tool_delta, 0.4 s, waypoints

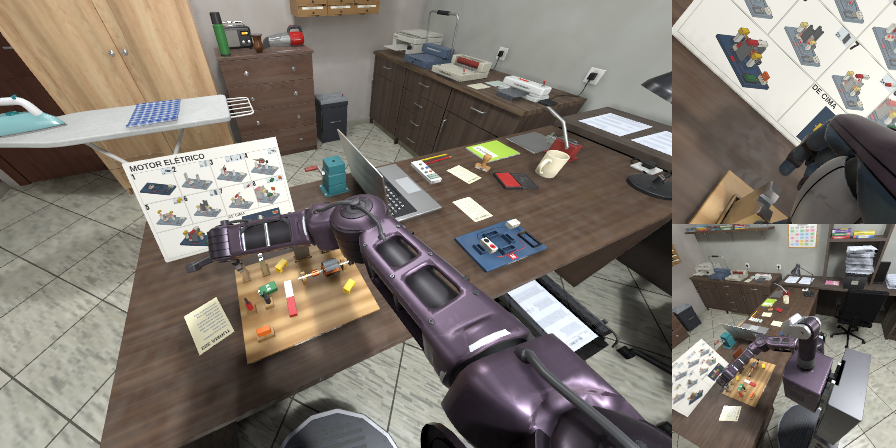R -260 526 375, -2 100 0, -39 -1 92, 27, tips 13 12 104, 12 66 105, 5 36 62, -8 34 56, -18 33 50. Base. Head -13 46. Camera 615, 0 72 70, 100 0 0

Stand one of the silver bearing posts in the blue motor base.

R500500520500500500500t500500500i501501499m500500500r500500499l500500500 B500499500
